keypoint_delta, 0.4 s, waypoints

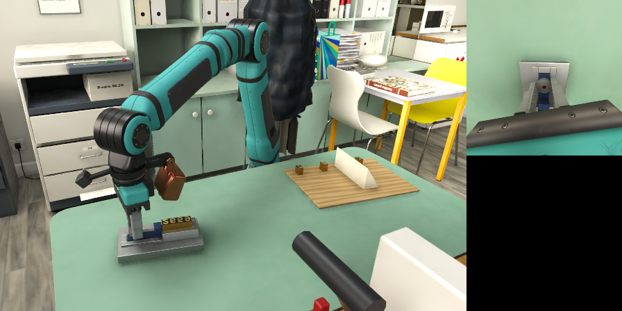R -204 485 650, 0 100 0, -48 0 88, 27. Camera 1353, 1 43 90, 100 -1 0

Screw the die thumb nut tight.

R500501500474499504526499496
